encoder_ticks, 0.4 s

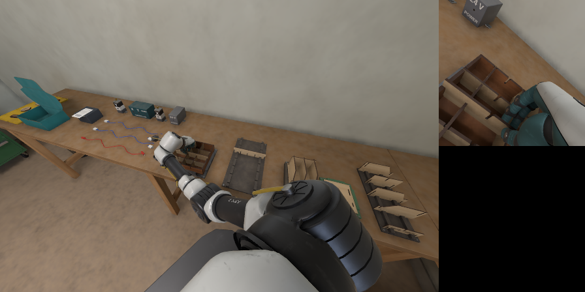R joints 34 -4 61 -38 -74 62, 598 -286 73, 2 -4 -100, 55 -83 5, 3, tips 15 37 124, 24 56 125, 6 54 125, -10 43 56, -22 42 51. Torso joints 450. Base. Head -42 46. Camera 53 -56 704, 52 -46 -73, -66 -75 0
2433,2002,2737,1613,1205,2753,3,15,37,124,24,56,125,6,54,125,-10,43,56,-22,42,51,450,0,0,2048,1575,2575

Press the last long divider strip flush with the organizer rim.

2450,2005,2755,1641,1159,2740,11,15,34,124,24,59,125,6,59,125,-10,42,60,-22,40,54,450,0,0,2048,1576,2575
